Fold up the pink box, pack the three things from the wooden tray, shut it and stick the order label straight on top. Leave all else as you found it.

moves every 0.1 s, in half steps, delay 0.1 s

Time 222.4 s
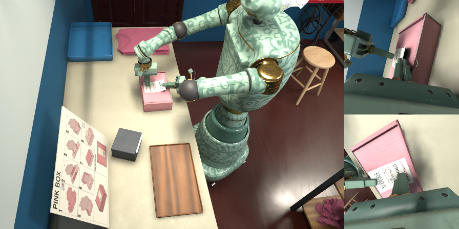C552 R497765494515599492401514498000e533717555 L515764496408531523534594506000e541701432

hold
hold
L503500500503500500512
hold
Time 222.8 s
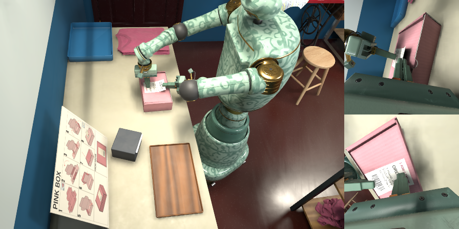C552 R497767494514599492401514498000e534718555 L515764496408531523533594506005e541701432

L503500500
hold
L508500501499504498500
L524496505499510498500
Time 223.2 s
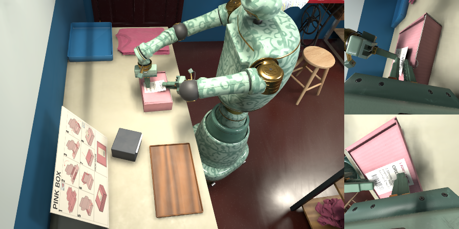C552 R497767494514599492401514498000e534718555 L515763496408531523533594507012e541701432

R500504500 L540492507499516498500
L545492506500520500500
L541496504498520497500e497484492
L532502496489522488500
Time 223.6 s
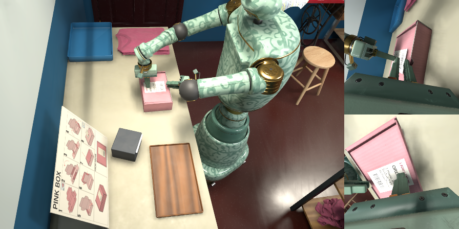C552 R497767494514599492401514498000e534718555 L521762497411531532534594503012e541700431

L526506491480522483500
L522510486476524481500
L519514486476524481500
L513520488478526484500
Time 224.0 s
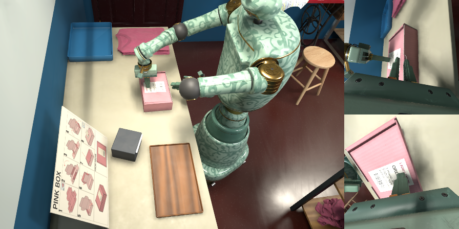C552 R497767494514599492401514498000e534718555 L527764496420545541543589486012e540692427

L506528491483528488500
L492538496490528493500
L483538498496524498500
L490524500
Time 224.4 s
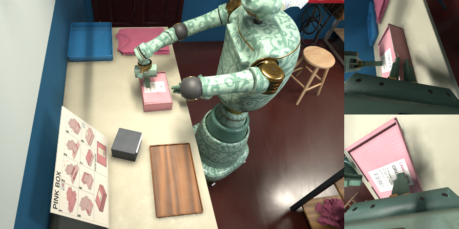C552 R497767494514599492401514498000e534718555 L528769493433557548546582466012e540687422

hold
hold
hold
R508504501
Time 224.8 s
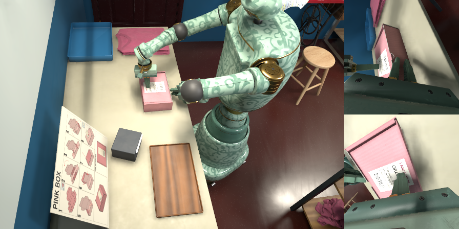C552 R497767494514599492401514498000e534718555 L527772493436557552544582463012e541688420

R524502505500500500500
R540504507
R547504510
R547504510
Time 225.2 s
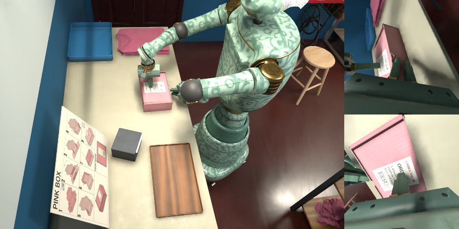C552 R503767495513599492401513498000e535720560 L527772493436557552544582463012e541688420

R547502510
R547502510
R546502511
R544502509
